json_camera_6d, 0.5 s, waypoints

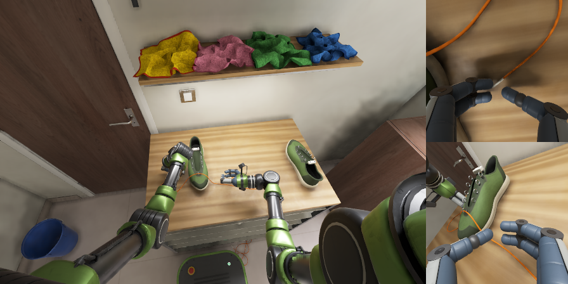R 53 167 913, -70 -11 70, 71 -21 67, 11, tips 0 -15 130, 12 13 130, -12 13 130. L -210 173 987, -1 59 80, -99 -9 5, 13, tips 0 16 130, 12 -14 131, -12 -15 131. Base. Camera 1787, 0 -60 -80
{"right": {"position": [0.053, 0.167, 0.913], "rotation": [-0.070, -0.971, -0.227, 0.711, -0.208, 0.672], "gripper": 0.011, "thumb": [0.000, -0.015, 0.130], "index": [0.012, 0.013, 0.130], "middle": [-0.012, 0.013, 0.130]}, "left": {"position": [-0.210, 0.173, 0.987], "rotation": [-0.103, 0.799, -0.592, -0.995, -0.091, 0.050], "gripper": 0.013, "thumb": [0.000, 0.016, 0.130], "index": [0.012, -0.014, 0.131], "middle": [-0.012, -0.015, 0.131]}, "base": [0.000, 0.000, 0.000]}

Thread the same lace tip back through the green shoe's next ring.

{"right": {"position": [0.053, 0.167, 0.913], "rotation": [-0.070, -0.971, -0.228, 0.711, -0.209, 0.672], "gripper": 0.010, "thumb": [0.000, -0.015, 0.130], "index": [0.012, 0.013, 0.131], "middle": [-0.012, 0.014, 0.131]}, "left": {"position": [-0.214, 0.192, 0.951], "rotation": [0.509, 0.744, -0.432, -0.858, 0.400, -0.323], "gripper": 0.013, "thumb": [0.000, 0.016, 0.130], "index": [0.012, -0.015, 0.131], "middle": [-0.012, -0.015, 0.131]}, "base": [0.000, 0.000, 0.000]}
